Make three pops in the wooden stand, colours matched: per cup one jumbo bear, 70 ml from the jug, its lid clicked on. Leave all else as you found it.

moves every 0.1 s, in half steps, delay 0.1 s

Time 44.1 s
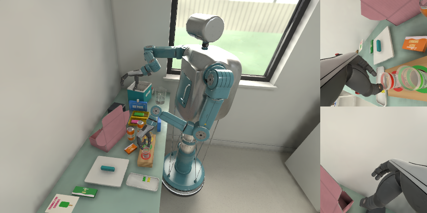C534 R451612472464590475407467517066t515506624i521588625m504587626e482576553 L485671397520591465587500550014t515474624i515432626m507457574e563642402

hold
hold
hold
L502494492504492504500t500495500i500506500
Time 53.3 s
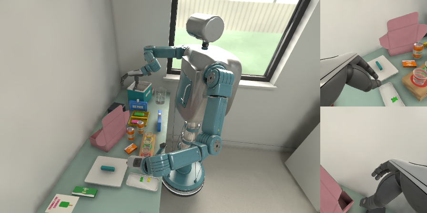C534 R451612472464590475407467517066t515506624i521588625m504587626e482576553 L481655354504591541599502485000t515463625i516443625m507457574e561627366

hold
hold
L500526500t500503500i500497500
L500552500t500509500i499492500
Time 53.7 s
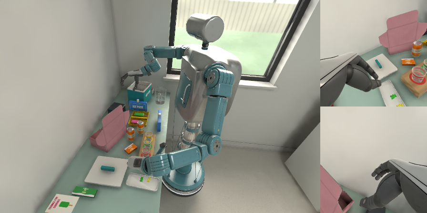C534 R451612472464590475407467517066t515506624i521588625m504587626e482576553 L482655354506592540599500485000t515463625i516443625m507457574e560627366

L500580502t500511500i499490500
L498592500t500508500
L500600500500500500500
L500598502
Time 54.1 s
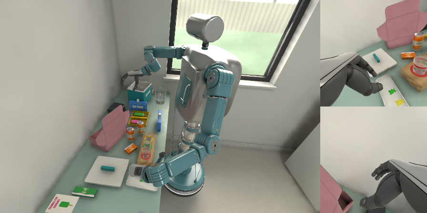C534 R451612472464590475407467517066t515506624i521588625m504587626e482576553 L482672354506591540599500485013t515473625i515434625m507457574e560629369

L500580502
L500556500
L500528500
L500510500
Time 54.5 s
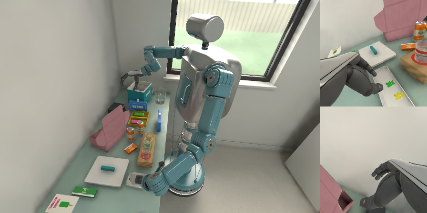C534 R451612472464590475407467517066t515506624i521588625m504587626e482576553 L482687354506591541599500485014t515473625i515433625m507457574e556629371

hold
hold
L498516512500504500500
L498534526500506500500
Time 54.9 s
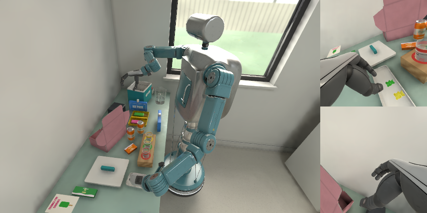C534 R451612472464590475407467517066t515506624i521588625m504587626e482576553 L481688354506591540599500485014t515473625i515433625m507457574e556629371

L498546534500508500500
L498546532500508500500
L498538524
L500530516
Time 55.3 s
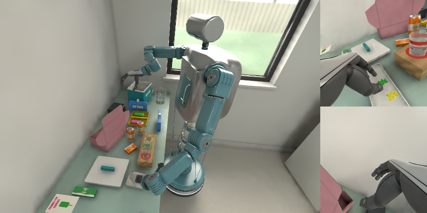C534 R451612472464590475407467517066t515506624i521588625m504587626e482576553 L481698361508591540598500479014t515473625i515433625m507457574e552630374

L502524510
L502518508
L500512506
hold
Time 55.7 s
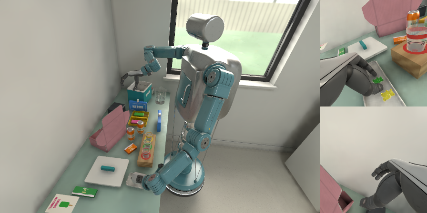C534 R451612472464590475407467517066t515506624i521588625m504587626e482576553 L481701362508591540598500479014t515474625i515433625m507457574e551630375

hold
hold
Lt499493500i500504500
hold
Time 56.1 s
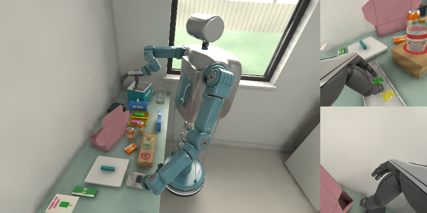C534 R451612472464590475407467517066t515506624i521588625m504587626e482576553 L481701362508591540598500479014t516474625i515434625m507457574e551630375

Lt499493500i500505500
Lt499493499i500505500
Lt499493499i500505500
Lt499493499i501505500
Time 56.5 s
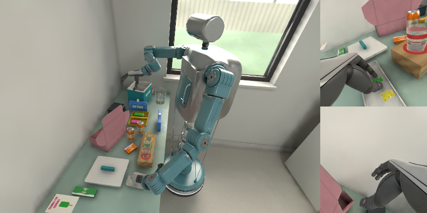C534 R451612472464590475407467517066t515506624i521588625m504587626e482576553 L481701362508591540598500479006t516469625i515439626m507457574e551630375

Lt498497499i500502499
Lt499494498i501505498m500500499
Lt499492497i501508497m500500497
hold
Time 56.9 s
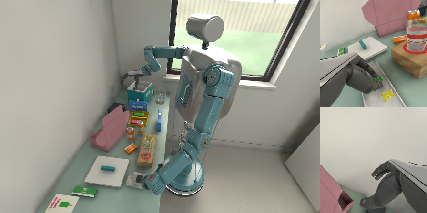C534 R451612472464590475407467517066t515506624i521588625m504587626e482576553 L481701363508591540598500479004t517467625i516440625m507457574e551630375

L502504502t499492498m500500497
Lm500500497
Lm500500497
Lm500500497
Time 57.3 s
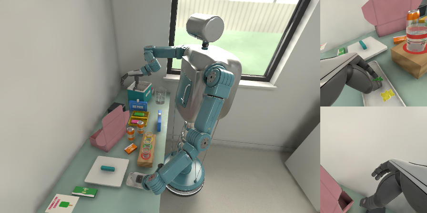C534 R451612472464590475407467517066t515506624i521588625m504587626e482576553 L481702363508591540598500479002t516466624i516441625m507456570e551630375

hold
L500500502m500500497
L500482500
L500456502t500493498m500500497
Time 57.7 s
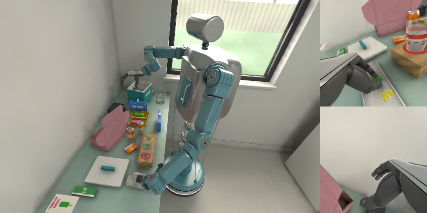C534 R451612472464590475407467517066t515506624i521588625m504587626e482576553 L481700363508591540598500479002t516466624i516441625m507456566e552631375

L502430506500498500500t501496499i501504499m500499498
L504416514500494500500t501498499i501503499m500499500
L502406520502490500500t501497499m500500502
L502402528502488500500t500496499i500504499e540512512
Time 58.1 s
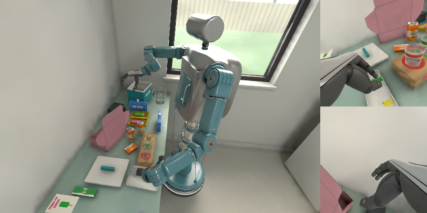C534 R451612472464590475407467517066t515506624i521588625m504587626e482576553 L482686365507592540598500482003t516466624i516441625m507456565e559633376

L504404538502484500500t500494499e538514520
L507416552502480500500i500506498m500500499e536518530
L509442568502472500500t501493498i501507498
L509468580502468500500m500499498
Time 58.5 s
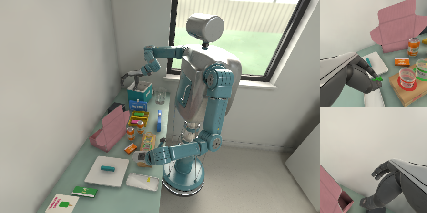C534 R451612472464590475407467517066t515506624i521588625m504587626e482576553 L483667376501591541600500498003t516466624i516441625m507456565e570637382

L509488586502464500500t501492498i501507498m500499498
L509496586500464500500t501493498e543520577
L509500586500464500500e547512563
L509500586500466500500e547506551
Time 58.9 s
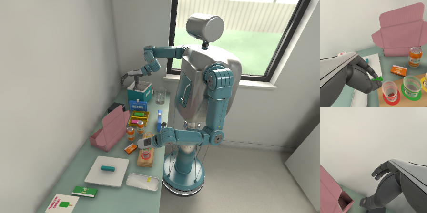C534 R451612472464590475407467517066t515506624i521588625m504587626e482576553 L484665391492591540598500521002t516465624i516441625m507455564e577641394

L509500586502466500500e541502552
L509498582502466500500e535500552
L507498566500472500500e524500542
L505500546500480500500e516500526
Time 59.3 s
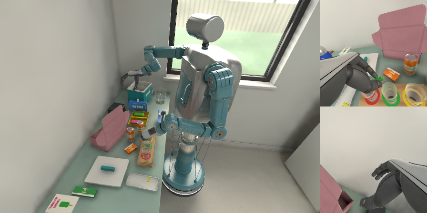C534 R451612472464590475407467517066t515506624i521588625m504587626e482576553 L486665410482591536589500546002t516465624i516441625m507455564e586642407

L502502524e508500512
Lt501494498i501506498e504500502
L500500500500500500500t501497499i501504499m499500501
Lm499501502
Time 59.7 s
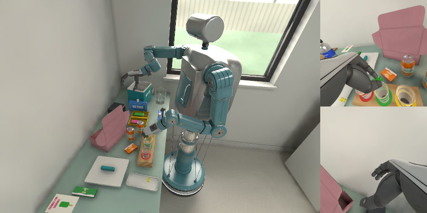C534 R451612472464590475407467517066t515506624i521588625m504587626e482576553 L486665413480591536587500550003t516465624i516441625m507455564e587642409

L500500500i500503499m500501503
L500508500m500501503e504500490
L500520500e510498476
L502532500e512496464
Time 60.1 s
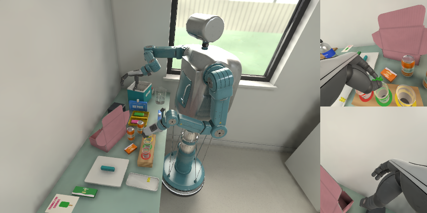C534 R451612472464590475407467517066t515506624i521588625m504587626e482576553 L486666413480591536587500550003t517466624i516441625m507456567e588642408

L502538500e512494462
L502538500e510494466
L502532500e508496474
L502524500e504498484
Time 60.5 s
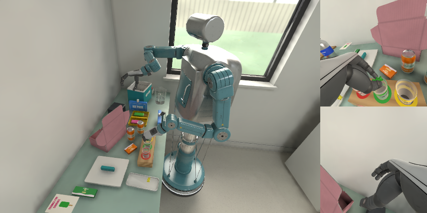C534 R451612472464590475407467517066t515506624i521588625m504587626e482576553 L487674413480591536587500550003t517466624i516441625m506456567e589641401

Le502498494
hold
hold
hold
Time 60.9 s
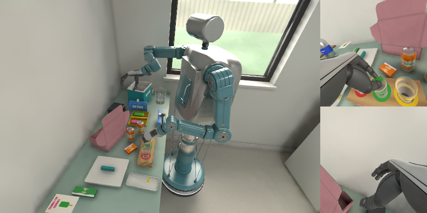C534 R451612472464590475407467517066t515506624i521588625m504587626e482576553 L487676413480591536587500550003t517466624i516441625m506456567e590640399

Lt500498500i500502500
Lt500499500i500501500
Lt500501500i500499500
Lt500502500i500498500
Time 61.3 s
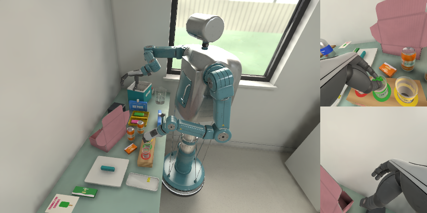C534 R451612472464590475407467517066t515506624i521588625m504587626e482576553 L487676413480591536587500550004t517467625i515440626m506456567e590640399

Lt500503500i500498500
Lt500503500i499497500
Lt500505500i500495500m500500502
Lt499504500
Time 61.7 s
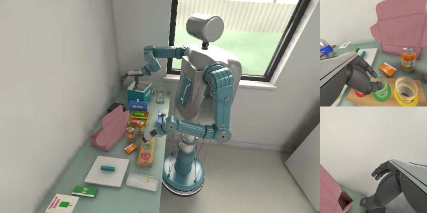C534 R451612472464590475407467517066t515506624i521588625m504587626e482576553 L487676413480591536587500550008t516470625i515437626m506456567e590640399

Lm500499503
Li500498500m500500502
Lt499501500m500500502
Lm500500502
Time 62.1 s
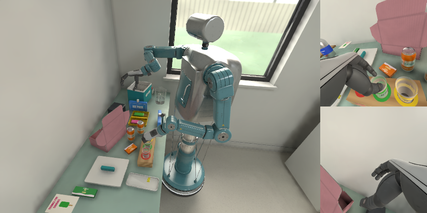C534 R451612472464590475407467517066t515506624i521588625m504587626e482576553 L487676413480591536587500550014t516473625i516433626m506456571e590640399

Lm500500502
Lm500500502
L500488498m500500502
L500464496498502500500
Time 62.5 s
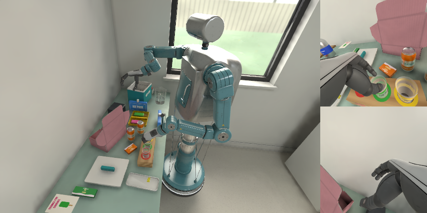C534 R451612472464590475407467517066t515506624i521588625m504587626e482576553 L487676413480591536587500550014t515473625i516433626m506456573e590640399

L500448484490506500500
L504452466480514496500
L507466454474520494500
L507478450472524494500
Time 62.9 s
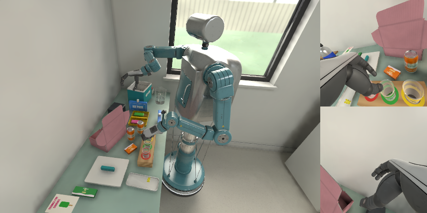C534 R451612472464590475407467517066t515506624i521588625m504587626e482576553 L488666406484595526591504541014t515473625i516433626m506456574e587639391

L507488452472524494500
L507496452472522494500
L507500452472522496500
L507500450472522496500
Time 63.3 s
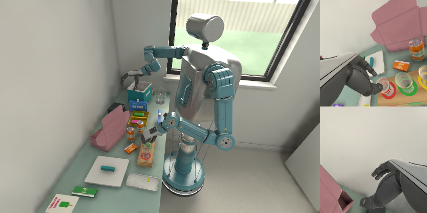C534 R451612472464590475407467517066t515506624i521588625m504587626e482576553 L489665397490599510596507527014t515473625i516433626m506456574e586636382

L507500450472522494500
L507500452472522494500
L507504452472524494500
L509508452472524494500
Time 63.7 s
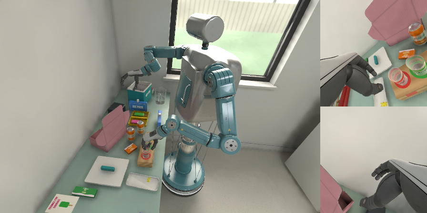C534 R451612472464590475407467517066t515506624i521588625m504587626e482576553 L491665386494599491599507509014t515473625i516433626m506456574e586630371

L509520452472522496500
L509534452472522496500
L507556454472520496500
L508578460476518496500
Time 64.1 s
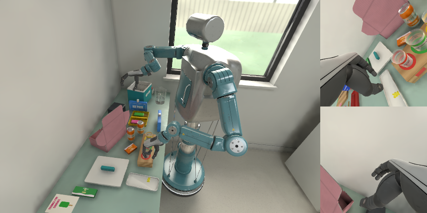C534 R451612472464590475407467517066t515506624i521588625m504587626e482576553 L493670375494596472600504491014t515473625i516433626m506456574e588624363

L508582470482516496500
L506568478488512498500
L502544488492506498500
hold
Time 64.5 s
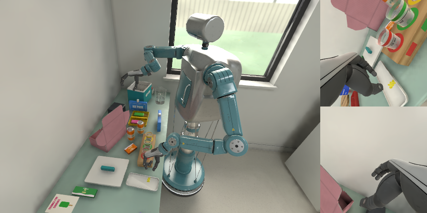C534 R451612472464590475407467517066t515506624i521588625m504587626e482576553 L494685368492592461598500481014t515473625i516433626m506456574e589624363

hold
hold
hold
L498520494500504500500
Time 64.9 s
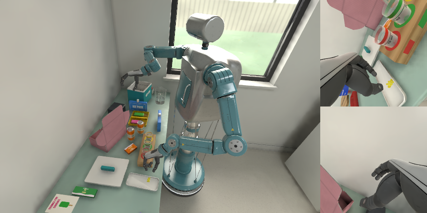C534 R451612472464590475407467517066t515506624i521588625m504587626e482576553 L494686368493592460598500481014t515473625i516433626m506456574e589624364

L496542490500510500500
L496554488500514502500
L496554488500512502500
L496542490500508500500
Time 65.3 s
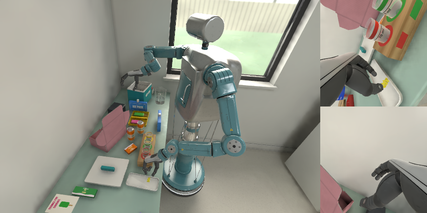C534 R451612472464590475407467517066t515506624i521588625m504587626e482576553 L493694366489591461597500474014t515473625i516433626m506456574e587625364

L496530492
L498524492
L498520492
hold
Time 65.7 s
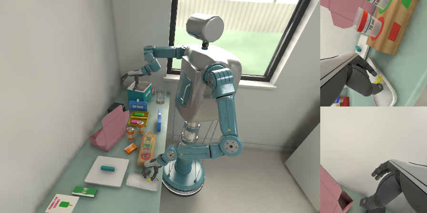C534 R451612472464590475407467517066t515506624i521588625m504587626e482576553 L492701364489591461596500472014t515473625i516433626m506456574e585626365

L500504498
Li499500500
hold
hold
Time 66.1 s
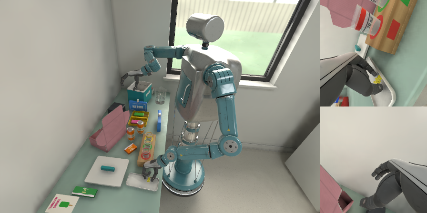C534 R451612472464590475407467517066t515506624i521588625m504587626e482576553 L492702364489591461596500472014t515473624i515433625m506456574e584626365

Lt500495500i500505500
hold
Lt501495500i501506500
Lt501495500i501507500
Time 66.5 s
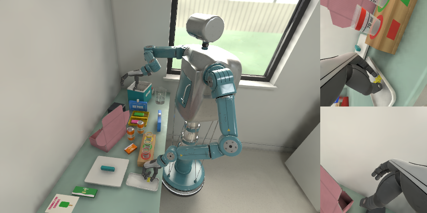C534 R451612472464590475407467517066t515506624i521588625m504587626e482576553 L492702364488591461596500472009t514469625i515436626m507456574e584626365

Lt501495500i501507500
Lt500495500i501507500
Lt501498499i501505498
Lt501495498i502508497m500500499
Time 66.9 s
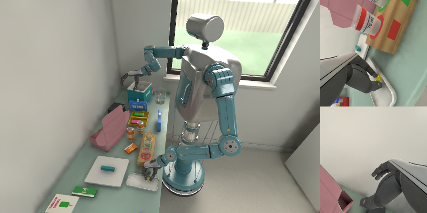C534 R451612472464590475407467517066t515506624i521588625m504587626e482576553 L492701364488591461596500472004t515467625i515439627m507456574e584626365

Lt501492497i502510496m500500497
hold
Lm500500497
Li501508498m500500497
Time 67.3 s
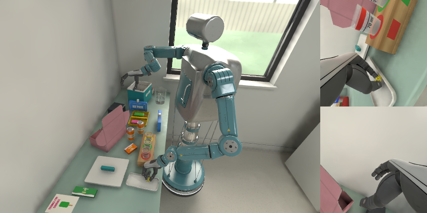C534 R451612472464590475407467517066t515506624i521588625m504587626e482576553 L492702364488591461596500472003t515466624i516441625m507456571e584626365

Lm500500497
hold
Lm500500497
L502498500
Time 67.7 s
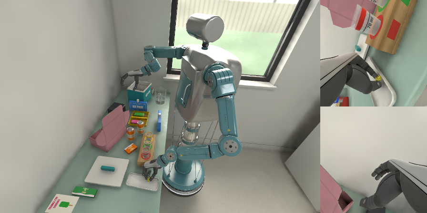C534 R451612472464590475407467517066t515506624i521588625m504587626e482576553 L492702364488591461596500472002t515466624i516442626m507456568e584626365

L502478500
L500450500t501494498i501506498m500500497
L500424510500502500500t500496499i500503499
L498406520500506500500m499500500
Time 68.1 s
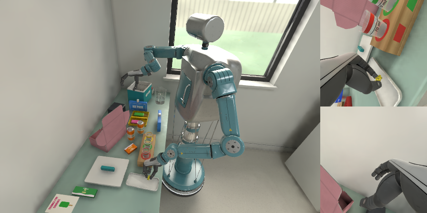C534 R451612472464590475407467517066t515506624i521588625m504587626e482576553 L492695364489591461596500472002t515466624i516442626m507456565e586624363

L498396528500508500500t501496499m500500502
L498396536500508500500t501495499i501504499e496456458
L497406552500512500500i501505499e488468468
L495424570500518500500t501494498i501506498
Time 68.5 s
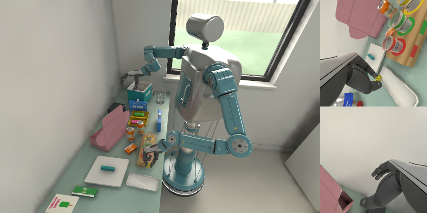C534 R451612472464590475407467517066t515506624i521588625m504587626e482576553 L492674371486591462594500466003t515466624i516441626m507456566e587616355

L493454590500524500500t501493498i501507498m500500499
L493480604500526500500t501494498m500500498
L493494612500528500500t501496499i500503499m500500499
L493500614502528500500m500500501
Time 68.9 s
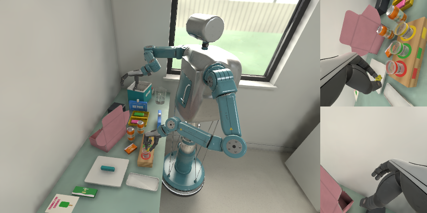C534 R451612472464590475407467517066t515506624i521588625m504587626e482576553 L490665390480591464587500451003t515466624i516442626m507456565e582617355

L491500612502528500500
L493500612500528500500m500501502
L493500612500528500500
L493500608500528500500
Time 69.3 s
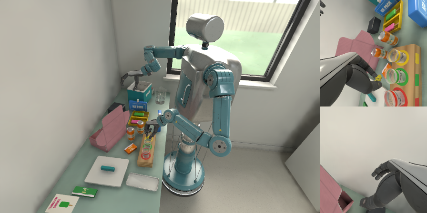C534 R451612472464590475407467517066t515506624i521588625m504587626e482576553 L489665414473591469575500434003t515466624i516441626m507456567e574627364

L495500588500524500500
L497500562500516500500
L498500534502508500500
hold
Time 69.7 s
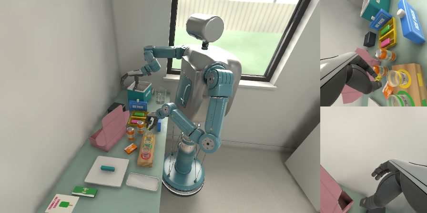C534 R451612472464590475407467517066t515506624i521588625m504587626e482576553 L488665431469591473565500424003t515466624i516441626m507457567e566633373

hold
hold
hold
L500514500
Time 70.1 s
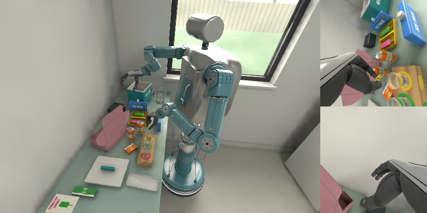C534 R451612472464590475407467517066t515506624i521588625m504587626e482576553 L488665431469591474564500424003t515466624i516441626m507457567e566633374

L502528500
L504538500
L502538500
L502534500
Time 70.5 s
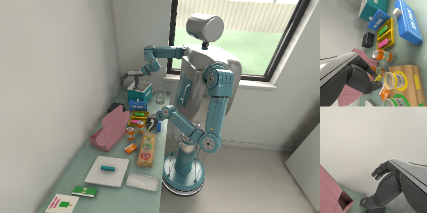C534 R451612472464590475407467517066t515506624i521588625m504587626e482576553 L488672431469591474565500424003t515466624i516441626m507457567e568634375

L502528502
L502516500
hold
hold
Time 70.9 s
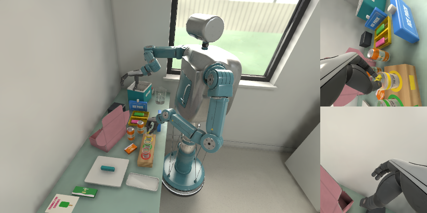C534 R451612472464590475407467517066t515506624i521588625m504587626e482576553 L488676431469591474565500424003t515466624i516441626m507457567e569634375

L500500500
hold
Lt500498500i500502500
Lt499500500i500501500
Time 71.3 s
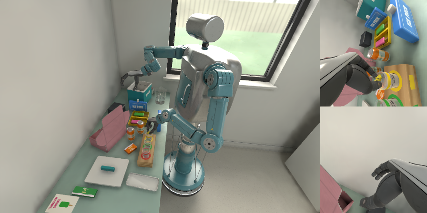C534 R451612472464590475407467517066t515506624i521588625m504587626e482576553 L488676431469591474565500424003t515466624i516441626m507457567e569634375

Lt500501500i500499500
Lt500502500i500498500
Lt501502500i500497500
Lt501503500i500497500
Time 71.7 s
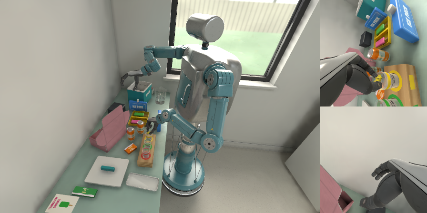C534 R451612472464590475407467517066t515506624i521588625m504587626e482576553 L488676431469591474565500424006t515468624i516438626m507456567e569634375

Lt500505500i499494500m500500502
Lm500501503
Li500496499m500501504
hold
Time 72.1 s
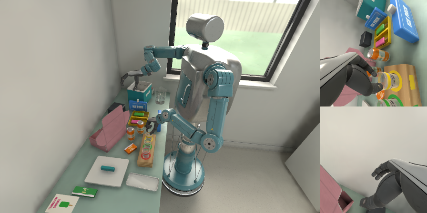C534 R451612472464590475407467517066t515506624i521588625m504587626e482576553 L488676431469591474565500424013t515473624i515433626m507457570e569634375

Lm499500502
Lm499500502
hold
Lm500499502
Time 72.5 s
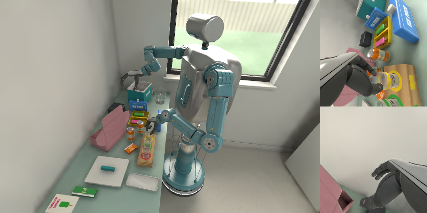C534 R451612472464590475407467517066t515506624i521588625m504587626e482576553 L488676431469591474565500424014t515473624i516432625m506458573e569634375

L500490500
L500468500
L498444500
L498426500
